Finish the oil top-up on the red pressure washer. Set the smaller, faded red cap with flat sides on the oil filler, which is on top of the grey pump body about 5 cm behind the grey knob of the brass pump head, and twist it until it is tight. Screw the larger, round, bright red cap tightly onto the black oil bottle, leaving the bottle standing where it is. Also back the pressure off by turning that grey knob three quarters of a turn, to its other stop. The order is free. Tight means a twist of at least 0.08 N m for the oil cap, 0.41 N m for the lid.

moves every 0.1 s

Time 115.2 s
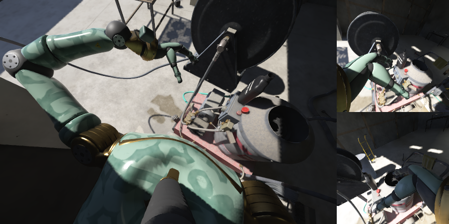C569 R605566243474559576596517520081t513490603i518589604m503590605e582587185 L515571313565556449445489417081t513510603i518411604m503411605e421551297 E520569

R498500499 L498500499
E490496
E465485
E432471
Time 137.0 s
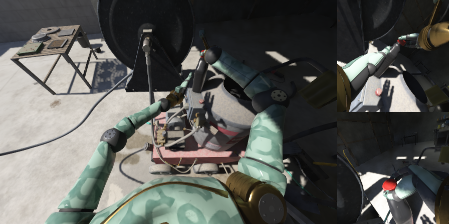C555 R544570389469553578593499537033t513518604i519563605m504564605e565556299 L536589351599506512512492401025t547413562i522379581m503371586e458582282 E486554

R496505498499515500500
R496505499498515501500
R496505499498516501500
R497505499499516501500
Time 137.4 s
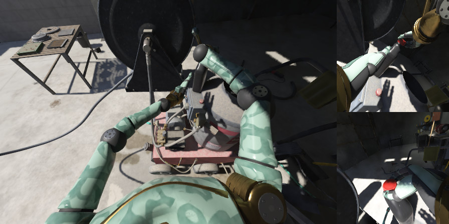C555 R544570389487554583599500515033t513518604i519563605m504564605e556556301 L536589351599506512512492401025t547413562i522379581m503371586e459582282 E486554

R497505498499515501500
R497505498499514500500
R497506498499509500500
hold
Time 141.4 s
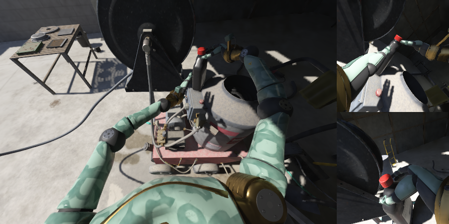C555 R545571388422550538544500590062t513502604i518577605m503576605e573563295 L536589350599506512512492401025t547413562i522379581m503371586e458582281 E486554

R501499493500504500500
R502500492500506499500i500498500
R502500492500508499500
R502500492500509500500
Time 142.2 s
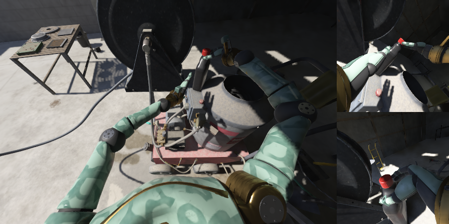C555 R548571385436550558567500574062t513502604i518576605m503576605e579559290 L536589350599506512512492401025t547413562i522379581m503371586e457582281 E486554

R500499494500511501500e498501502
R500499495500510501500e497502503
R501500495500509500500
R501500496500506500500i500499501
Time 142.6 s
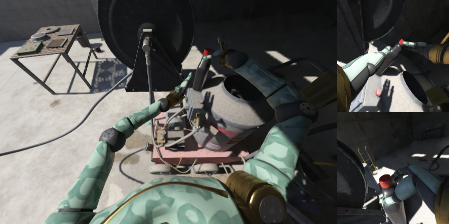C555 R550571384444550566577500564061t513502604i518575605m503576605e579559290 L536589350599506512512492401025t547413562i522379581m503371586e458582281 E486554

hold
Ri500501500
hold
R499500498
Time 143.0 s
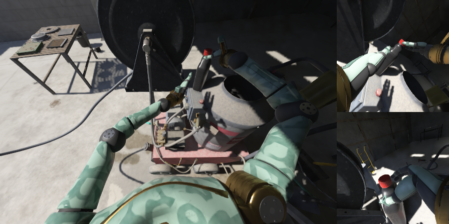C555 R550571384445550567577501563061t513502604i518576605m503576605e579559290 L536589350599506512512492401025t547413562i522379581m503371586e458582281 E486554

Ri500501500
hold
hold
hold
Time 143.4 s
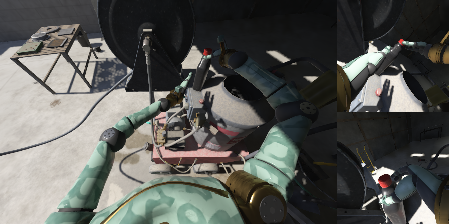C555 R550571384445550567577501563062t513502604i518577606m503576605e579559290 L536589350599506512512492401025t547413562i522379581m503371586e458582281 E486554

R500499499
hold
R500500499
hold
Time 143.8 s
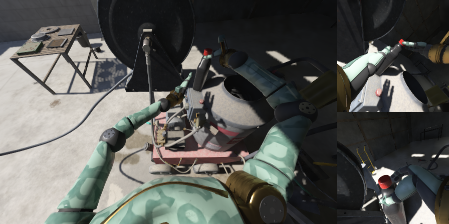C555 R550571385445550567577501563062t513502604i518577606m503576605e579559290 L536589350599506512512492401025t547413562i522379581m503371586e458582281 E486554

hold
R499500501500501499500
R500500505500502499500
R500500508500503500500
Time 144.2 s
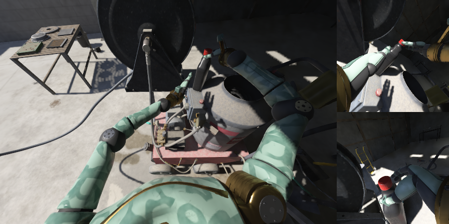C555 R551571387446550568578500562062t513502604i518577606m503576605e577559291 L536589350599506512512492401025t547413562i522379581m503371586e458582281 E486554

R500499510501503500500t500501500i500501500
R498499510501502499500t500506500i500497500m500498500
R496500507t500502500i500498500
R496500504500501500500t500508500i500496500m500497500
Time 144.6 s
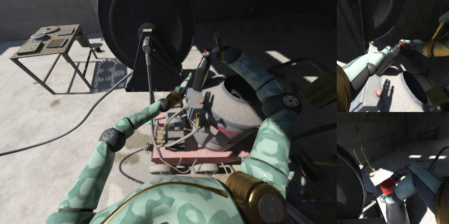C555 R550571392448550569580500560057t513506605i518575606m503575605e572558294 L536589350599506512512492401025t547413562i522379581m503371586e458582281 E486554

R497499501t500498500i500499500m500499500
R498499499i500501500
Ri500501500m500501500
R499500497
Rt500504500i500497500m500496500
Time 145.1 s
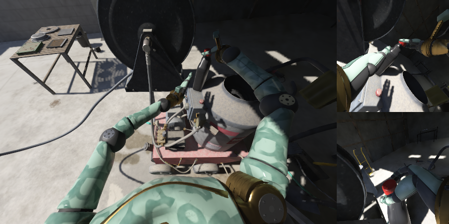C555 R550571393449550570580500560058t513504605i518574606m503574605e571558295 L536589350599506512512492401025t547413562i522379581m503371586e458582281 E486554

Rt500512500i500489500m500488500
Rt500512500i500489500m500488500
Rt500511500i500489500m500488500
Rt500510500i500487500m500488500
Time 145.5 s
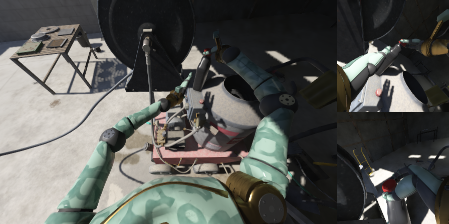C555 R550571393449550570580500560036t513515605i518563606m503563606e571558295 L536589350599506512512492401025t547413562i522379581m503371586e458582281 E486554

Rt500499500i500494500m500499500
Rt501513497i500492498m500496498
Rt502529491i499485495m500492496
Rt504538485i499478491m500488495
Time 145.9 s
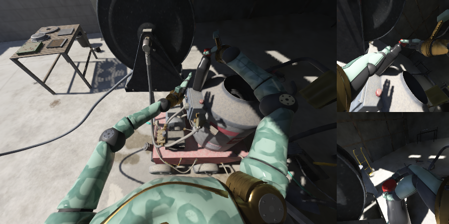C555 R549571393449550570580500560033t513516604i518561606m503562606e571558295 L536589350599506512512492401025t547413562i522379581m503371586e458582281 E486554

Rt504535486m501487495
Rt504536486i499474491m501483495
hold
Rt504536485m500484495
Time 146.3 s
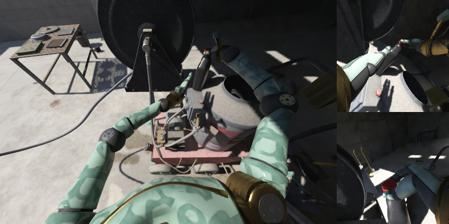C555 R550571393449550570580500560032t513516605i516561605m504562606e571558295 L536589350599506512512492401025t547413562i522379581m503371586e458582281 E486554

hold
R499498496
R498497496
R498495497
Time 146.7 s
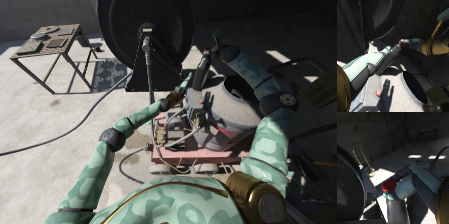C555 R549571393449550570580500559032t512516604i516561605m503562606e571558295 L536589350599506512512492401025t547413562i522379581m503371586e458582280 E486554

R499494496
R499492495
R498492494
hold
